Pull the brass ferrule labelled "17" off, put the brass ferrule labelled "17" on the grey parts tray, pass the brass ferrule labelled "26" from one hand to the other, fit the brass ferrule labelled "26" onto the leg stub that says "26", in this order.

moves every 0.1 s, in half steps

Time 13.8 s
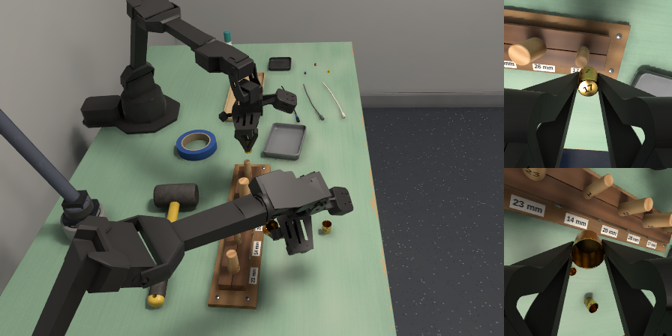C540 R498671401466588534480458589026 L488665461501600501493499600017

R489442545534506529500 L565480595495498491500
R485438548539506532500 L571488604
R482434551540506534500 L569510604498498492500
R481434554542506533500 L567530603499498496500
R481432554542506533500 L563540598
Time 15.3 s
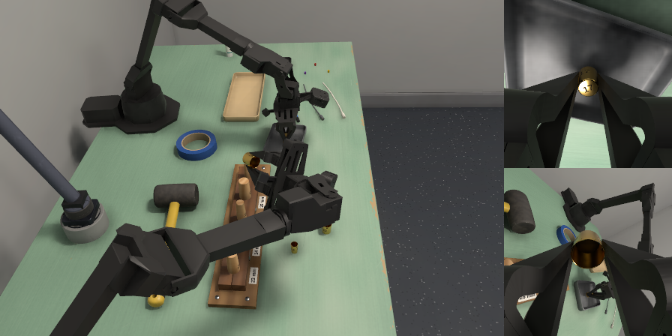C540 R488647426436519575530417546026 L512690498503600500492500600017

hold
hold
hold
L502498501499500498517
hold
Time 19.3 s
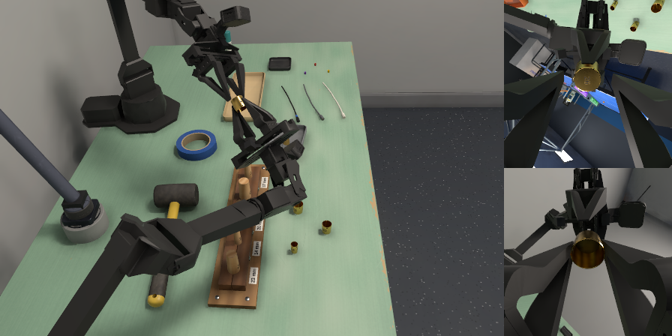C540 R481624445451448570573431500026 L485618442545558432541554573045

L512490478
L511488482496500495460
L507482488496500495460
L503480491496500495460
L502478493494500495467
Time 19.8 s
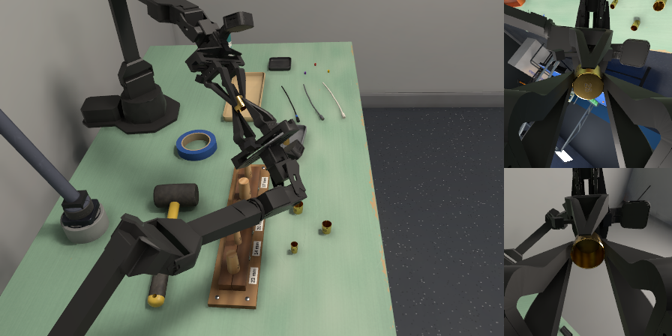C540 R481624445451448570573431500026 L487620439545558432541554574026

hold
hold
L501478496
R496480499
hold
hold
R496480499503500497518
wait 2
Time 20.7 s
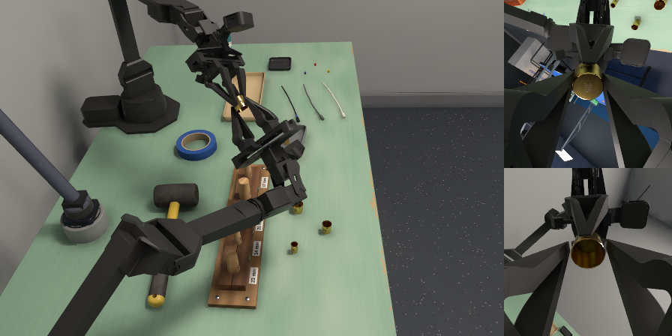C540 R481624445451448570573431499039 L487620439545558432541554573025

hold
hold
hold
R503488491503500497510 L497474503
R515506474504500499500 L490464516
R523506445504502499500 L486470521499500498500
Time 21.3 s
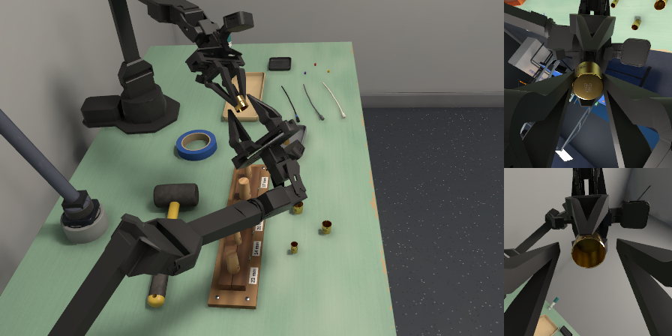C540 R481624445451448570573431500054 L487620439545558432541554573025

R530490412507508496500 L487490519509500503500
R528462387506514494500 L491516511520502511500
R515424370510518491500 L494538502530502516500
R503410367510518491500 L498556492536504521500
R494416372508518491500 L499566490538504522500
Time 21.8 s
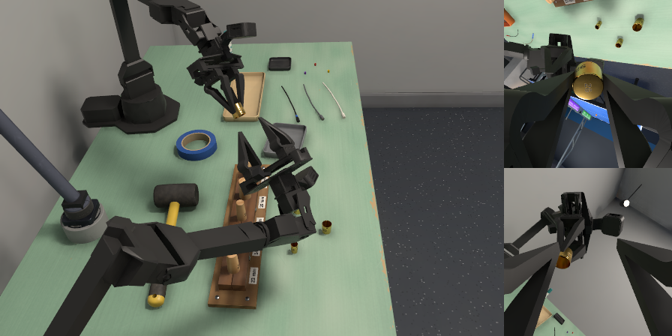C540 R487624426458447573573432493054 L485627441539572442537545581025

R492420377505518494500 L500566492538504522500
R493420381505518494500 L501566491538504522500
R493424387505518494500 L503564491538502522500
R491430396504516493500 L501566491538502522500
R491438409504514493500 L501566491538502522500
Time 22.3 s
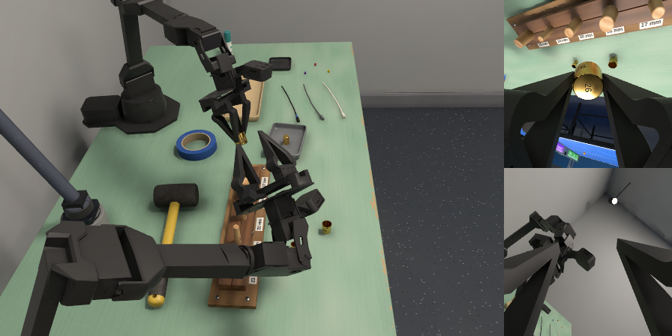C540 R488615404467447578571432484054 L485645440523591465533526591025

R491444423503512495500 L500562494538504522500
R490452438503510495500 L500558494536504521500
R490458453 L501550496531504518500
R488464468 L501540496526504515500
L501530496522504512500
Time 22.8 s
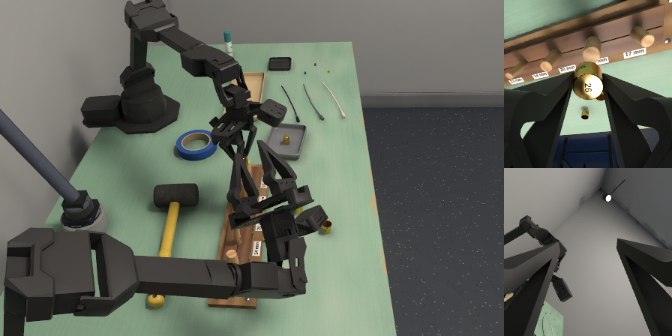C540 R488611392472447580570432479054 L485660440507599490532508594025

R488472487 L501518496517502507500
L501510496512502505500
L500500494
hold
L503486495
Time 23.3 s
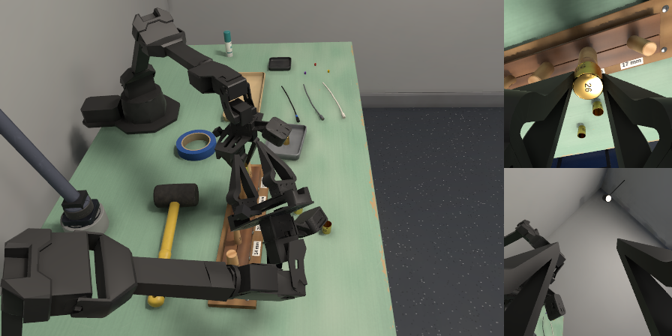C540 R488610392472447580570432479054 L485665440501600500533500594025

L503484495498500499500
hold
hold
L503478495493500492500
L501478496492500488500
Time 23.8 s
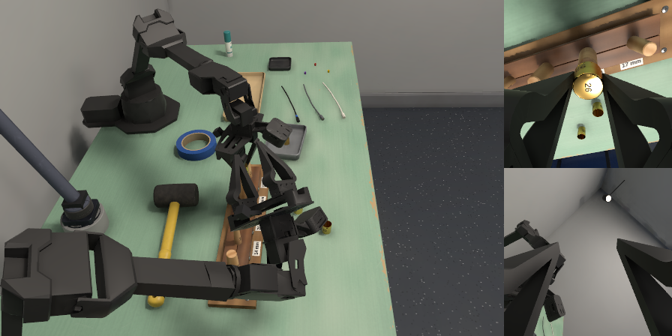C540 R488610392472447580570432479054 L485665440501600500533500594025

L499496496493500490500
L497506497496500493500
L499506496
L501504498
L501508498497504497500
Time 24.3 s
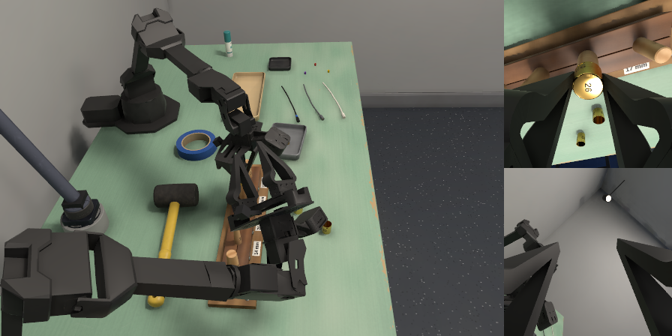C540 R488610392472447580570432479054 L484671440503600500533499595025

L501512498498510499500
L499520498498522501500
L498528501501532502500
L499532502501540504500
L499532504503544503500
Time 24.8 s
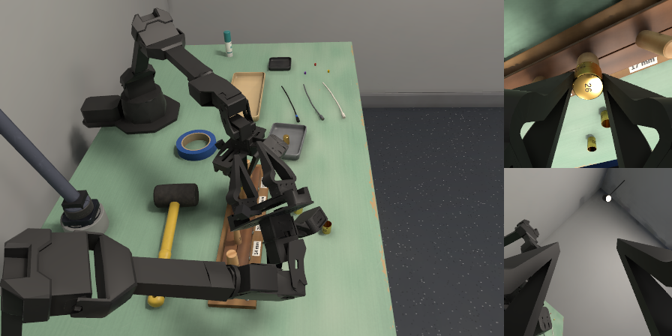C540 R488610392472447580570432479054 L484674440503600499544499590025

L499532504503548503500
L499532504503550503500
L499526504503548503500
L499520504503548503500
L501514502501548504500
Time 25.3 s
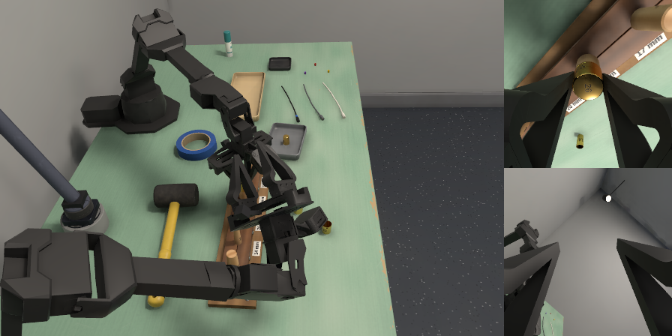C540 R488610392472447580570432479054 L484676440502600499573499568026

L501512502501552502500
L501510502501548502500
L502508501502546501500
L502508501502534501500
hold
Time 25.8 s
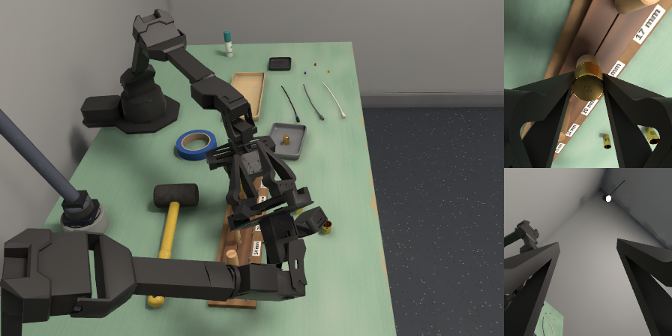C540 R488610392472447580570432479054 L484677439501600498590500543026

hold
L504488499498502499500
L505474496495498497500
L506470494
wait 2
L506468494493498496518
hold
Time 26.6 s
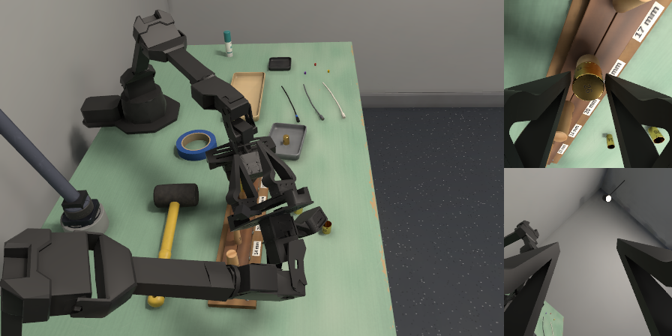C540 R488610392472447580570432479054 L484677439501600499591500541036

hold
hold
L505466496494498495510
L507444496492500494500
L505418496
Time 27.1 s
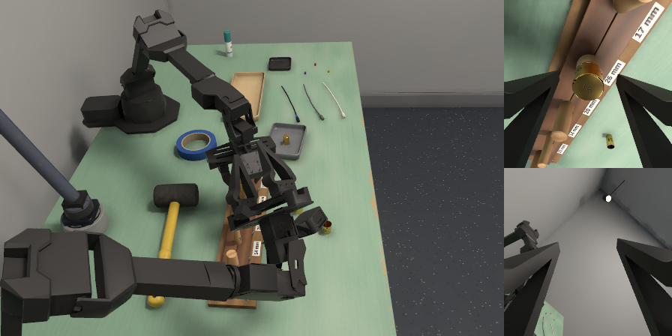C540 R488610392472447580570432479054 L484676440500600499591500542054

L501386504
L492362515489500493500
L476362537
L459374556492500494500
L448396570
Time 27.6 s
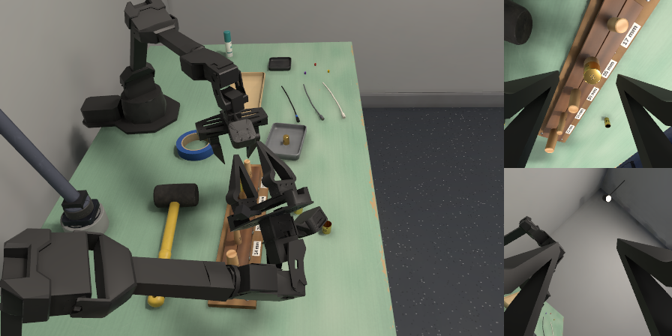C540 R488610392472447580570432479054 L480659445501600498591500541054

L447414573
L453426565
L460434554
L470444540495500497500
L479452527
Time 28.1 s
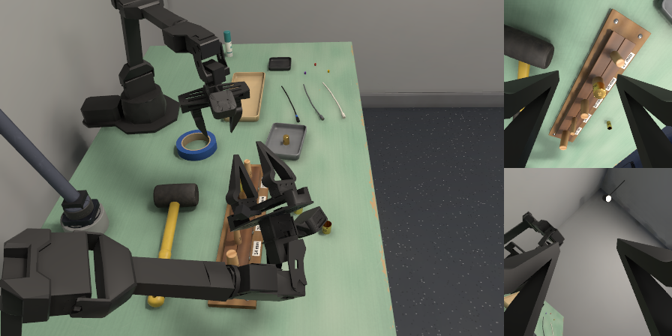C540 R488610392472447580570432479054 L472650456501600498591500541054

L487462519
L493468511
hold
hold
hold
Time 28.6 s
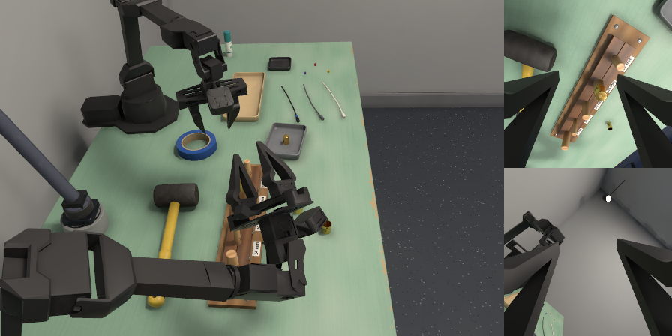C540 R488610392472447580570432479054 L471649458501600498591500541054

hold
hold
hold
hold
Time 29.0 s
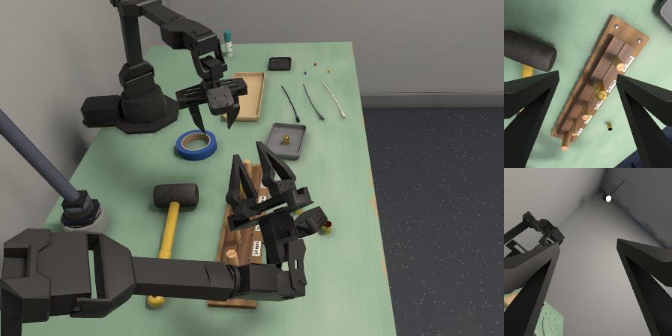C540 R488610392472447580570432479054 L471649458501600498591500541054

hold
R492474494
done
